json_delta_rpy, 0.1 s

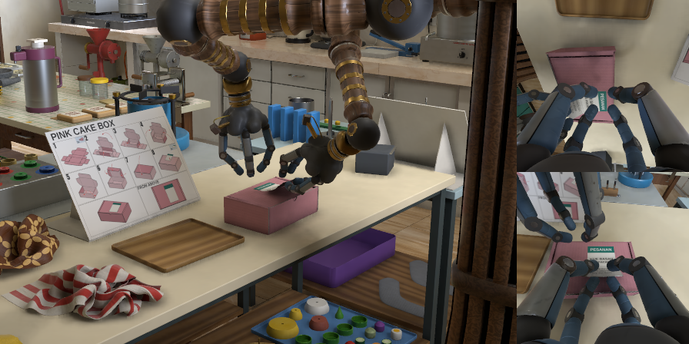R 551 -21 124, 82 -3 -57, -40 -75 -53, 28, tips 0 -24 179, 24 0 179, 0 24 179, -23 0 179. L 650 37 143, -8 -11 -99, 69 71 -14, 34, tips 0 27 179, 27 0 179, 0 -27 179, -27 0 179. Base. Camera -674 1506 734, 63 -72 -29, -75 -66 0

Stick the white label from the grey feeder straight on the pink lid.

{"right": {"position": {"x": 1.3, "y": 2.0, "z": -0.1}, "rotation": {"roll": -0.1, "pitch": 0.1, "yaw": -0.5}}, "left": {"position": {"x": -5.4, "y": -11.1, "z": -4.2}, "rotation": {"roll": 2.1, "pitch": -0.1, "yaw": 0.6}}}
